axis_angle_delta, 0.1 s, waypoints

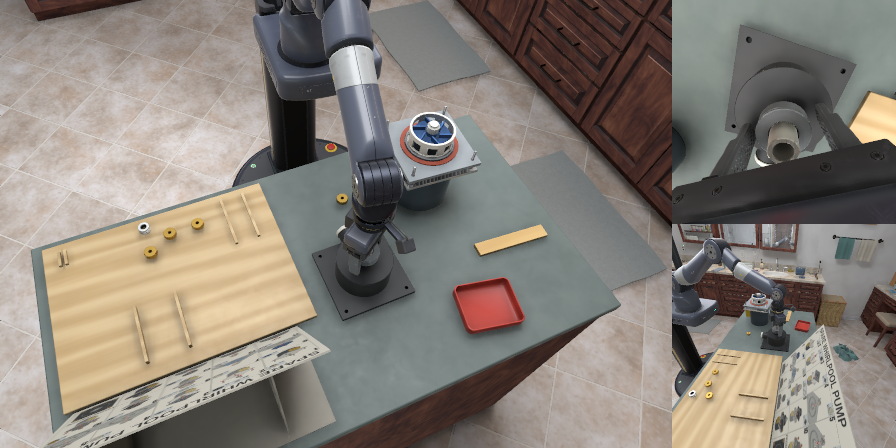R 679 -76 939, 0 0 -100, 62 -78 0, 72. Base. Camera 1113 -318 1782, -51 21 -83, 33 94 3

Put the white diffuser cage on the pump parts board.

position: -0.2 0.2 6.3; rotation: 0.96 0.25 -0.11 0.2
base: 0.0 0.0 0.1
